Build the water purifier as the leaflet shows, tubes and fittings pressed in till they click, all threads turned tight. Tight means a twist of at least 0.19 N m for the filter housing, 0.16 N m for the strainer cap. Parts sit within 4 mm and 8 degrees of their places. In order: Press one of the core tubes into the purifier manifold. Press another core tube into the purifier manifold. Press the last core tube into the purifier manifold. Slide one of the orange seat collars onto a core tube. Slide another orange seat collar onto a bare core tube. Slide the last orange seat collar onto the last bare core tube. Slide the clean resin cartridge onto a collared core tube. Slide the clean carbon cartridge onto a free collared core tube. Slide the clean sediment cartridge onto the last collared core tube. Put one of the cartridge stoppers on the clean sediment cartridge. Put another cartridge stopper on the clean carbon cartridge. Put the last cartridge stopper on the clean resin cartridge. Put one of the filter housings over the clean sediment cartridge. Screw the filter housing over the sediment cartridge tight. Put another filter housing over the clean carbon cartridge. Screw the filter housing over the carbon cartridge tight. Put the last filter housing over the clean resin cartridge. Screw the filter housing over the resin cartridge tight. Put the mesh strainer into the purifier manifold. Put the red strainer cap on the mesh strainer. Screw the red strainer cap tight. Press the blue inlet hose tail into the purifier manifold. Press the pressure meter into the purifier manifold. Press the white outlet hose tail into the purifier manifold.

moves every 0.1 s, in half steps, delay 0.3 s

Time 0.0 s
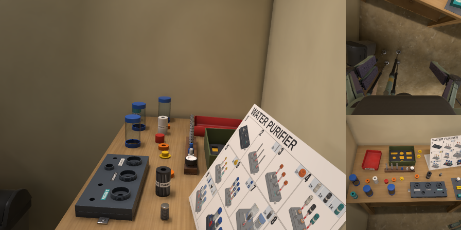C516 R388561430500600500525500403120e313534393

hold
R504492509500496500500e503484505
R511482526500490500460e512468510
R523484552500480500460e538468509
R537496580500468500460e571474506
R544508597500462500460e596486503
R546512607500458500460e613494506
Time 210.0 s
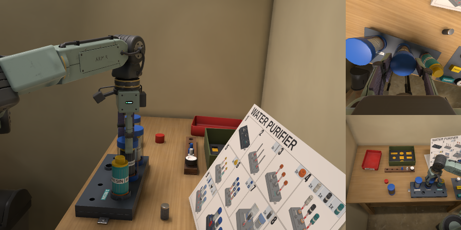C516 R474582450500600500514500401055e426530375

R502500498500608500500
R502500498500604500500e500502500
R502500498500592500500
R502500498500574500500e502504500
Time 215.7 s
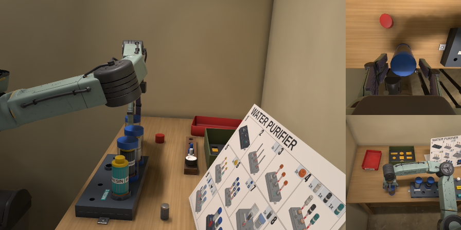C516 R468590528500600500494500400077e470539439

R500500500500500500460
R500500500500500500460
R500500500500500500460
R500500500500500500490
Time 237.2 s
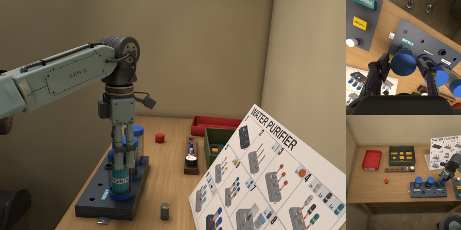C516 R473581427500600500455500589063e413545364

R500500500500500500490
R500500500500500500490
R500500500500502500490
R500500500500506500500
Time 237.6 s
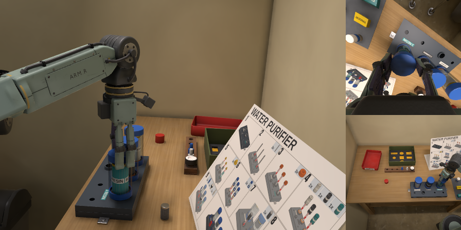C516 R472581427500600500454500589056e413545364

R502500500500528500500
R502500500500554500500e486474501
R500500500500584500500
R500500500500608500500e475448507
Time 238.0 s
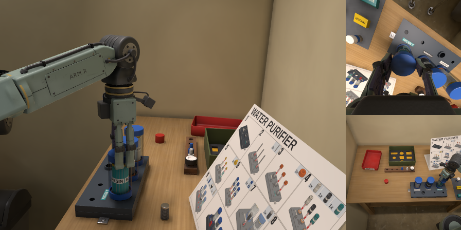C516 R472581427500600500461500592055e413544364

R500500500500616500500e474442511
R500500500500618500500
R502500500500618500500e487470509
R502500500500618500500e493484506
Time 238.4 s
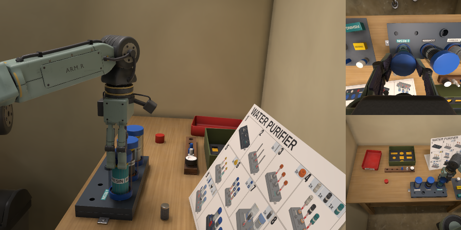C516 R472581427500600500518500598055e409538365

R500500500500618500500e498496500
R500500500500620500500e502502500
R500500500500620500500e498496500
R500500500500620500500e500502500
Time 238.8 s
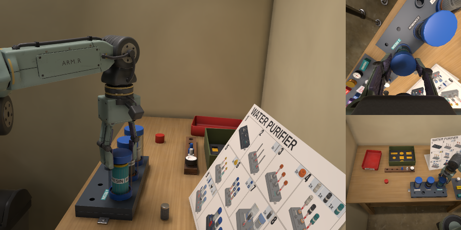C516 R472581427500600500590500544055e406530366

R500500500500620500500e498498500
R500500500500618500500e500500500
R500500500500616500500e500500500
R500500500500616500500e498496500
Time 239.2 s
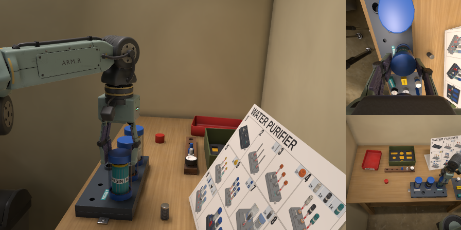C516 R473581427500600500596500471055e406530366

R500500500500618500500e500502498
R500500500500618500500e504508497
R500500500500620500500e502506498
R500500500500618500500e502506498
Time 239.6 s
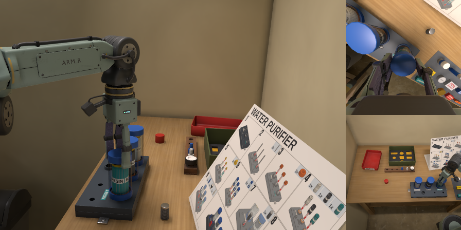C516 R473581427500600500534500406055e406530367

R500500500500618500500e498498500
R500500500500618500500e498500498
R500500500500618500500e500502498
R500500500500618500500e498498500
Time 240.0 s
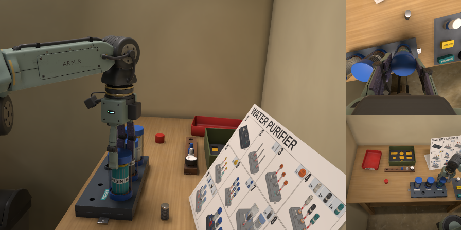C516 R473581427500600500453500412055e406531366

R500500500500618500500e500500500
R500500500500616500500
R500500500500600500500e491482504
R500500500500576500500e500500500
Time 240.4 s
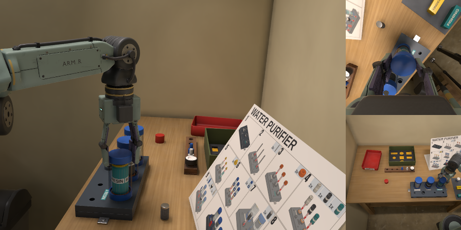C516 R473581427500600500403500475055e406531366

R500500500500542500500e507516494
R500500500500518500500
hold
hold
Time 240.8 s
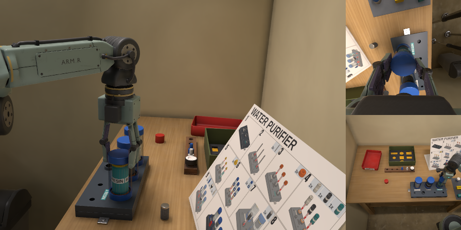C516 R472581427500600500405500530055e406530366

R500500500500500500512
hold
hold
hold
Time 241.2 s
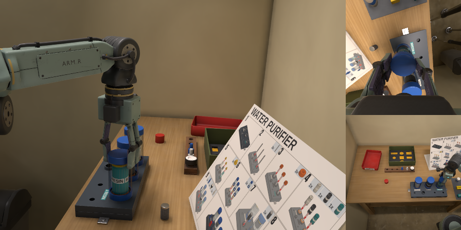C516 R472581427500600500405500532056e406530366

hold
hold
R500500500500494500500
R500500500500472500500
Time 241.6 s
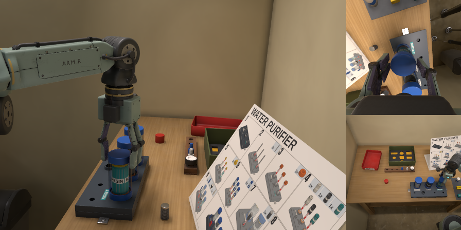C516 R472581427500600500405500532068e406530366

R500500500500444500500
R500500500500418500500
R502500500500400500500e521544492
R500500500500390500500e511526496
R500500500500390500500e506510499
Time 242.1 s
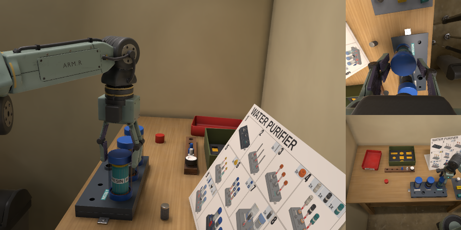C516 R472581427500600500400500506068e408536365

R500500500500390500500e498494500
R500500500500390500500e502502500
R500500500500388500500e498496500
R500500500500388498500e504510499
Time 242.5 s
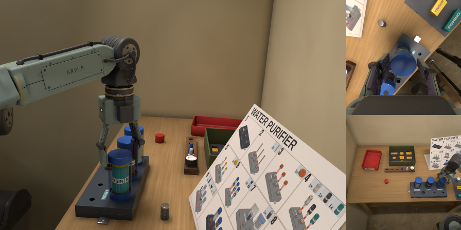C516 R473581427500600500418500443068e410540364

R500500500500388498500e498498500
R500502500500390500500e500500500
R500500500498390500500e498490502
R500500500500390500500e502504500
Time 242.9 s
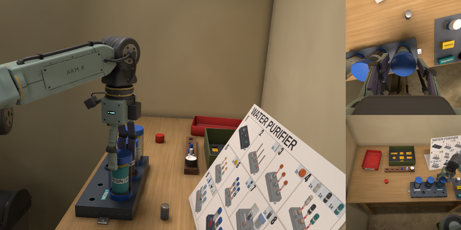C516 R473581427500600500483500401068e410540364

R500500500500406500500e496492501
R500500500500426500460e498496500
R500500500500456500460
R500500500500484500460
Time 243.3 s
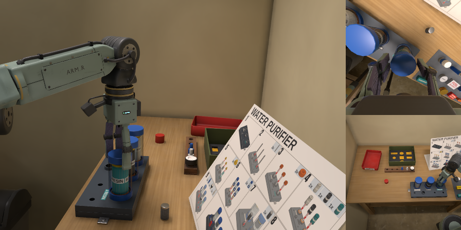C516 R473581427500600500564500423068e410539364

R502500500500498500460
R500500500500500500460
R500500500500500498490
R500500500500500500490
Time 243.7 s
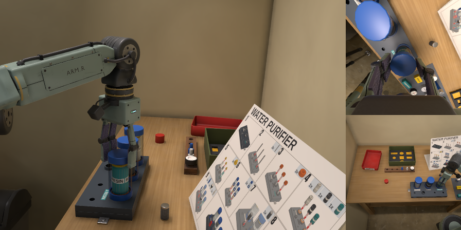C516 R473581427500600500582500443057e410539364

R500500500500500500490
R500500500500506500500
R500500500500528500500
R500500500500556500500e487472505
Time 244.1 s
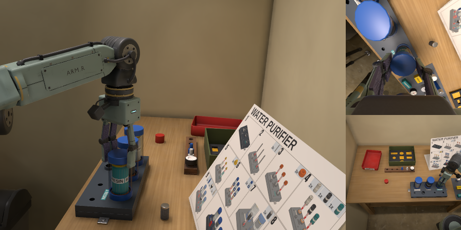C516 R473581427500600500582500443056e410540364

R500500500500584500500
R500500500500600500500e478450513
R500500500500608500500e489472508
R500500500500610500500
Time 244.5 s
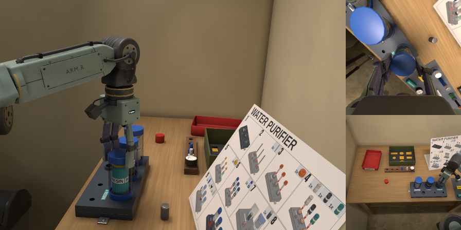C516 R473581427500600500569500428055e409537365

R500500500500612500500e500498502
R500500500500614500500e500498502
R500500500500610500500e504506499
R500500500500612500500e504504499
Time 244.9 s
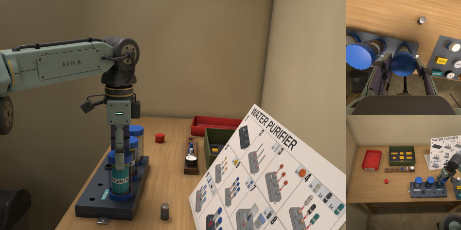C516 R473582427500600500503500400055e406530366

R500500500500610500500e502502500
R500500500500610500500e504506499
R500500500500594500500
R502500500500576500500
